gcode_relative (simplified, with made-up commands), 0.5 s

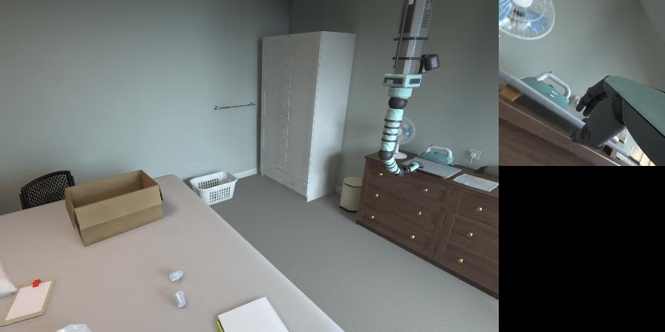R 458 19 40, 85 -5 -53, 53 -3 85, 30, tips 15 24 124, 22 69 125, 5 69 125, -13 70 122, -33 71 109. Base. Camera -1792 -1233 918, 42 83 -37, 89 -45 0

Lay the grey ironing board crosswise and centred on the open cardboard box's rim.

G91 G1 X45.2 Y-2.6 Z-4.0 A0.0 B0.0 C0.0 S29.6
